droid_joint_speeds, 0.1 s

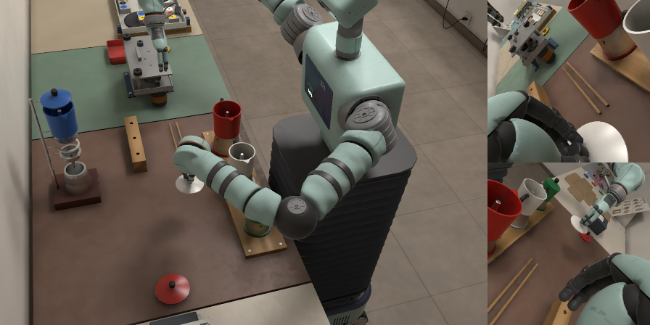R joints 117 86 -122 90 -48 76 75, 467 -327 257, 0 0 -100, 8 100 0, 34, tips 13 16 105, 17 62 105, 3 63 106. L joints 72 53 -61 99 -98 71 125, 473 76 162, 1 0 -100, -2 100 0, 8, tips 12 -30 104, 18 -52 106, 4 -49 105. Torso joints 271. Base. Camera 643 1024 1177, -23 -67 -70, -96 28 4

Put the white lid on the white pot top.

[0.00, 0.00, 0.00, 0.00, 0.00, 0.00, 0.00, 0.58, 0.000, 0.000, 0.000, 0.000, 0.000, 0.000, 0.000, 0.000, 0.000, 0.09, 0.10, 0.08, 0.83, -0.20, -0.02, 0.70, 1.00, 0.000, 0.000, 0.000, 0.000, 0.000, 0.000, 0.000, 0.000, 0.000, 0.000, 0.000, 0.000, 0.00]
